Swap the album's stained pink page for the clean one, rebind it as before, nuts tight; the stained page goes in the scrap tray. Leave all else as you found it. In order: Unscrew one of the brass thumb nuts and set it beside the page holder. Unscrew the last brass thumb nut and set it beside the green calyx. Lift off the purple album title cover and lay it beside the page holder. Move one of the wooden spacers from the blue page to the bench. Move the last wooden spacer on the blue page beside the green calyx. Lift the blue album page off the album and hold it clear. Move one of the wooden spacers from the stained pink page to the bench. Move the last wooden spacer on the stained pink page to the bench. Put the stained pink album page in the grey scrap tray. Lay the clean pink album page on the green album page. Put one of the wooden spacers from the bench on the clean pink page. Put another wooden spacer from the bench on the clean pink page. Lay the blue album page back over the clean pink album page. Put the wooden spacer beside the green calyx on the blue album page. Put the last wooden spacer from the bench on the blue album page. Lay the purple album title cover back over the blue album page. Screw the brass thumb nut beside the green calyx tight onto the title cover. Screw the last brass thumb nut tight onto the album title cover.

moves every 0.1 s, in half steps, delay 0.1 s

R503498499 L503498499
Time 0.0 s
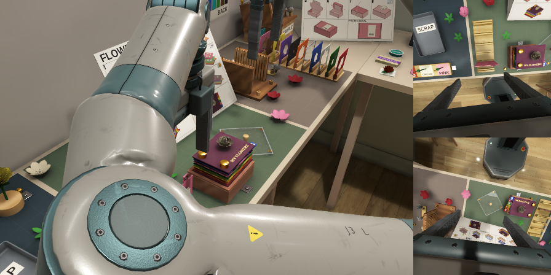C536 R535589469500600500450500414128e612535503 L489603369500600500550500586128e485548285

R503494499 L503494499
R503484499e496488500 L503484499e498488503
R501468498e496470500 L503466499e498470503
R501450498e496452500 L503450499e498452503
R501436498e495442497 L503436499e500442504
R503430499e495442497 L501430498e500440504
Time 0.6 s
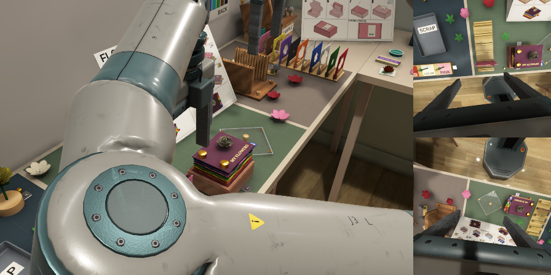C536 R535585469500600500450500414128e612531503 L489599369500600500550500586128e485544285

R503432499e495444497 L501434498e500442504
R503438499e496446500 L501438498e498446503
R503442499e496444500 L503442499e498446503
R503440499e496444500 L503440499e498444503
R503442499e496444500 L503442499e498444503
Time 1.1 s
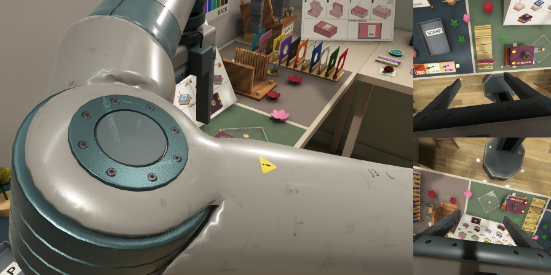C536 R535572469500600500450500414128e612519502 L489586369500600500550500586128e485532285

R503442499e496444500 L503442499e498444503
R501442498e496444500 L503442499e498444503
R501448498e496446500 L501446498e498446503
R501458498e495456501 L501458498e496456502
Re496474502 Le496472502
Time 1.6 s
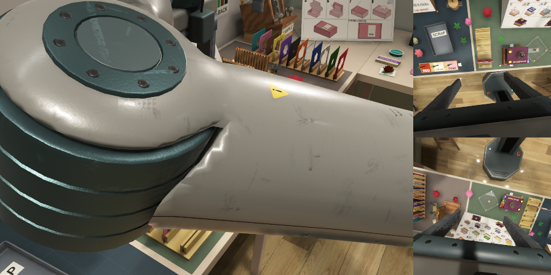C536 R535559469500600500450500414128e612505503 L489574369500600500550500586128e485519285

L503490499
R503496499
hold
hold
B500501500
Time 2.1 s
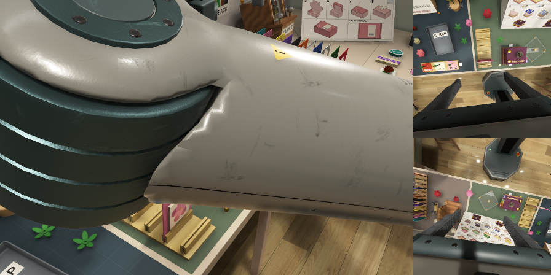C536 R535557469500600500450500414128e612504503 L489572369500600500550500586128e485517285

B497509497
B491522492
B485537487
B481547485
B480550484
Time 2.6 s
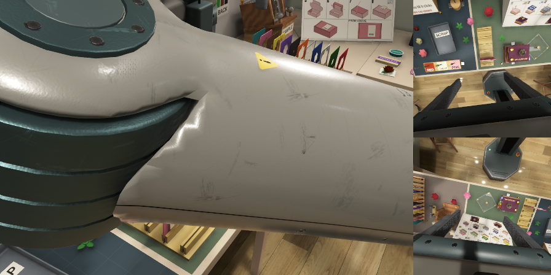C536 R537558461500600499447499415128e614504495 L488572363500600499553501585128e482517279

B482546485
B487535488
B493519494
hold
hold
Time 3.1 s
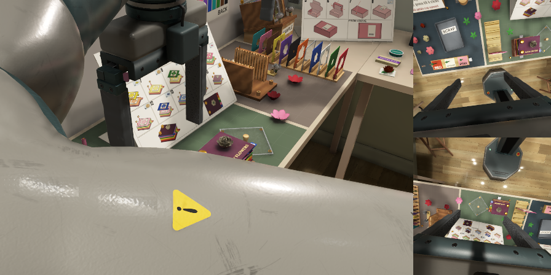C536 R537557444500600500444501417128e617504474 L485572347501600500556499583128e475517265

hold
hold
hold
hold
hold
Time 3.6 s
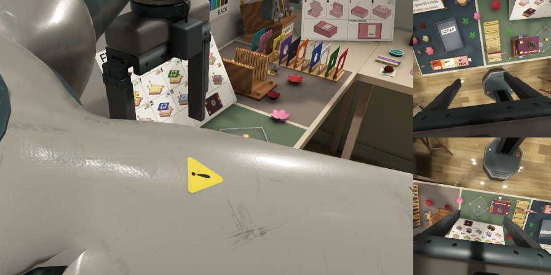C536 R538557445500600500444500417128e617504474 L485572348500600500556500583128e476517265

hold
hold
hold
hold
R502500497500502500496 L504498498
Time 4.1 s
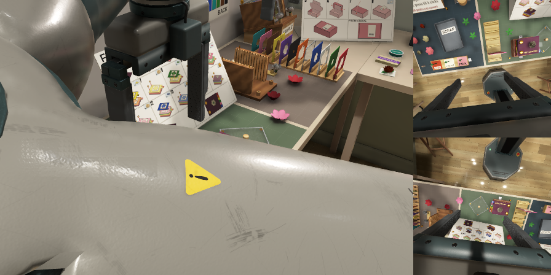C536 R538557445500600500444500417128e617504474 L485572348500600500556500583128e475517265

R496510495502512504500 L511502502505504496500
R491524492505526507487 L523508508509512492490
R483544486511552513500 L546520517520524481500
R474560481512576519487 L567530527530534476491
R468570475513596526500e487490490 L583536532538542469500
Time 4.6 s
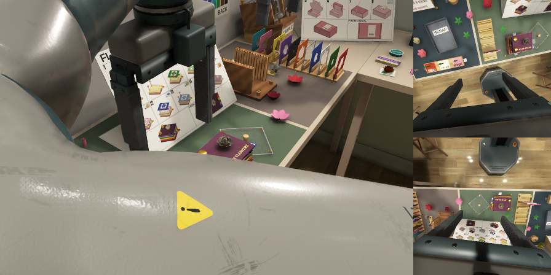C536 R535563443495600505426500433100e616504474 L491574351508599508564488576109e475521262

R465572473510606531487e484478484 L590538536544546468491
R466570471503610534500e482466476 L591540538548546468500
R469568470498612536488e474472476 L593542539552546470490
R471566470493612537500e466482478 L593548542556546475500
R471562470488612537500e459496483 L596554546559544478500
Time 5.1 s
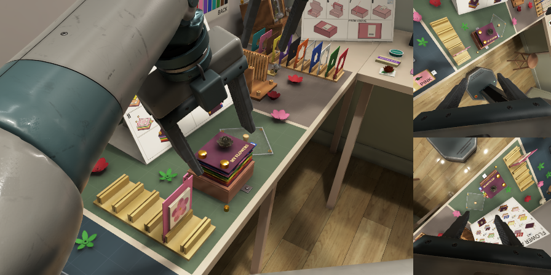C536 R529577438483597517402484494075e614500471 L507582358533590530577456547090e473534256

R474558469484612537489e457504487 L598560549562542485490
R475554467478612534500e452508487 L598568549563538490500
R476550465474614533489e451512486 L599574552566536497490
R477546464469618533500e451514486 L596582553568534502500
R478544462468620532489e451518486 L591588554568532509490
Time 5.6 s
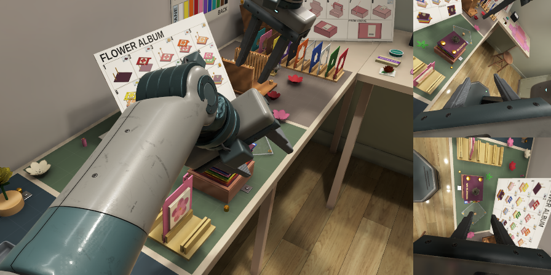C536 R523588432476594522433467567053e605499467 L526596368552568552580439501070e473555251

R479542460465622528500e449518485 L586596556566528517500
R479540460462622527489 L578602556564524525488
R482536460461622524500 L572606560561520535500
R482534460461622519497e452526487 L566608558558516543489
R483532458462620515500e452524484 L558606559556512551500e539630532
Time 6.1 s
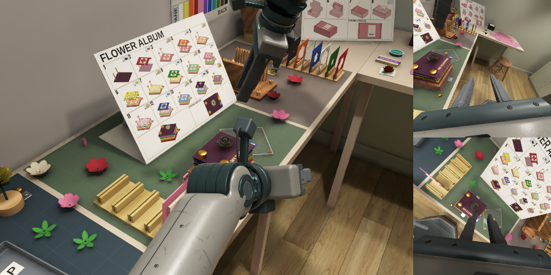C536 R518597424475595520514483598028e595503464 L542616380554549568584461462037e477579253

R484532456462618510500e453522482 L551600557552506558488
R485530457464616507500e454524483 L542594556546502561500
R486530455466614503500e454524480 L534586557541496565491
R485530457469616498500e451524477 L529576558536490569500
R485532454469620494500e449524473 L524568560534484573500
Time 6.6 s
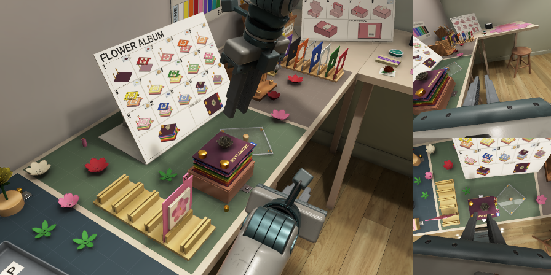C536 R515604415483598512582507557028e586507461 L551635391540542582587511452016e487606259

R486532453472622489500 L517552558531478575500
R485532454474620485500 L512538555525472577500
R490536462481598485500 L508522551519464575500
R493542473486572488500 L504510549515458575500
R496554484492540493500 L500498544511454573500
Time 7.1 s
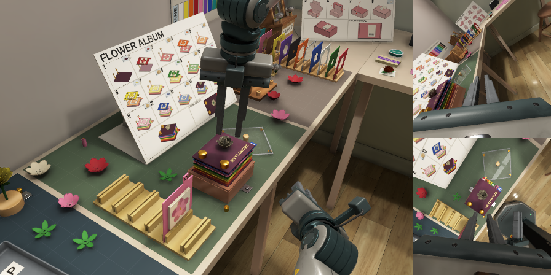C536 R511611407498600502598502480028e576511455 L554645402505538593574561471016e512635264

R499564490 L500486539508450571500
R500562496500506500500 L497478533507448568500
R501550498 L497472529503446566500
R501530498 L496468523502444565500
L495462520498442564500e635528591
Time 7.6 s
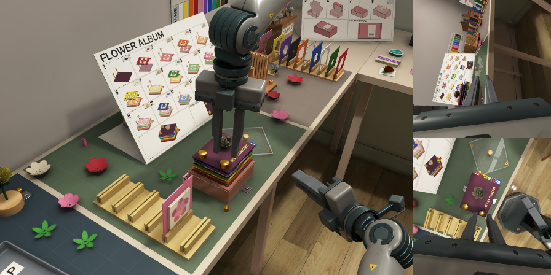C536 R511622405500600500594500467028e571519454 L554642410459524588541591494016e544653277

L496458519496444560500e614516595
L497456517494448554500e591506594
L499462513497460542500
L500470507497470529500
R501498498 L501482503500484516500
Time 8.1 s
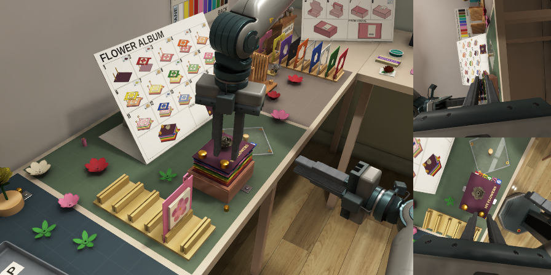C536 R511624405500600500595500467028e570520454 L553635414426504567505600500016e567657294

L500490500
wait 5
R502498497 L502498497
hold
R502496497
hold
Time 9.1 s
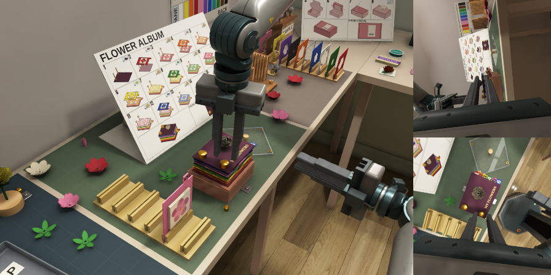C536 R511624405500600500595500467028e570520454 L553633414423500563500600500016e570656298

hold
hold
R501504498500506500500
R499510497500514500500
R499520497500528500500
R497526498500538500500
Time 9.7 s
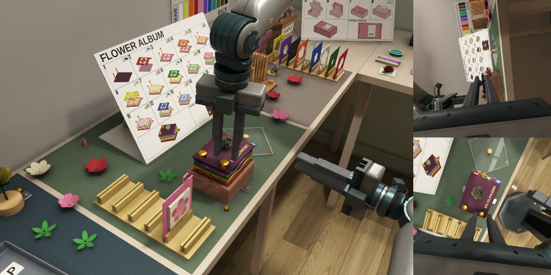C536 R511624405500600500594500465028e570520454 L553633414423500563500600500016e570656298

R498526499500538500500
R498520499500530500500
R501512498500518500500
hold
R501500498
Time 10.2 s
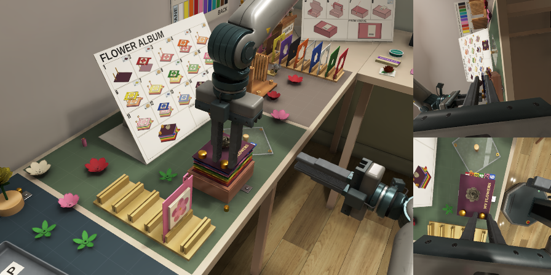C536 R510629405500600500583500445028e568522453 L553633414423500563500600500016e570656298

hold
hold
R501500498
R501504498
R501508498
R501510498e495506497
